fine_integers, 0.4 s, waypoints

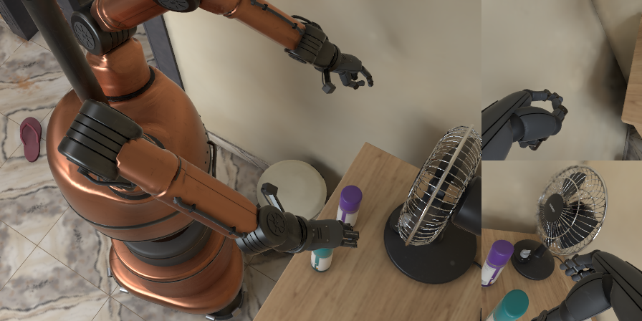R 391 -404 1206, 12 17 -98, 98 -19 9, 74, tips 13 -3 105, 18 84 105, 3 84 105, -11 85 102. L 549 -39 1121, -1 -14 -99, -97 -23 4, 0, tips 27 -66 79, 24 -92 102, 4 -33 54, -8 -32 49. Camera 232 -766 2291, 2 46 -89, 98 -20 -8
39120,-40393,120619,-23575,-19630,-3156,7438,1250,-299,10516,1773,8355,10533,335,8443,10524,-1050,8491,10220,54942,-3882,112075,23731,-18767,1261,0,2737,-6572,7935,2419,-9214,10212,440,-3333,5388,-831,-3152,4929

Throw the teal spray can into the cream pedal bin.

37300,-40937,117936,-24555,-16463,-6402,7741,1260,-568,10456,1769,8478,10493,330,8414,10526,-1056,8488,10219,51952,-1422,106266,24820,-14965,2548,0,2733,-6635,7929,2412,-9210,10216,438,-3334,5377,-834,-3154,4919
